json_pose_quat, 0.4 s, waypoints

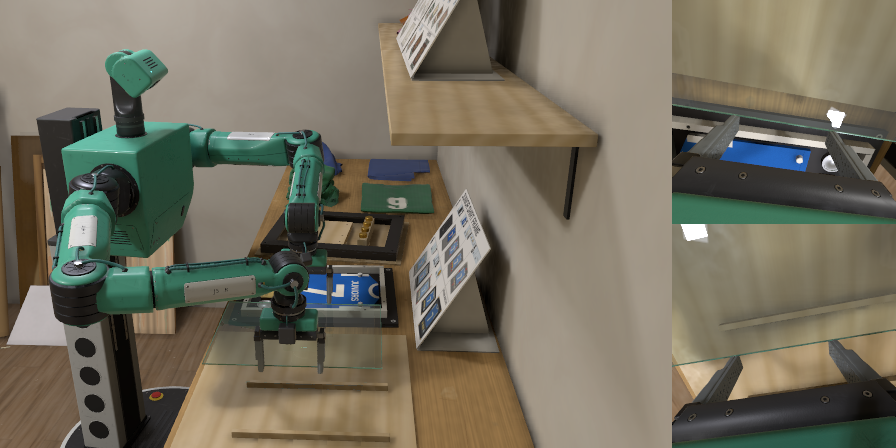R 584 -450 85, -1 0 -100, 99 13 0, 110. L 546 -160 87, 0 0 -100, -99 -13 0, 110. Base. Camera 884 -1543 831, -17 92 -36, 98 18 -1
{"right": {"position": [0.584, -0.450, 0.085], "rotation": [0.003, -0.660, -0.752, 0.000], "gripper": 0.110}, "left": {"position": [0.546, -0.160, 0.087], "rotation": [0.002, 0.752, -0.659, 0.002], "gripper": 0.110}, "base": [0.000, 0.000, 0.000]}

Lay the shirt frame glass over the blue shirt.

{"right": {"position": [0.578, -0.355, 0.087], "rotation": [0.010, -0.658, -0.753, -0.007]}, "left": {"position": [0.537, -0.077, 0.091], "rotation": [0.009, 0.753, -0.658, 0.009]}}
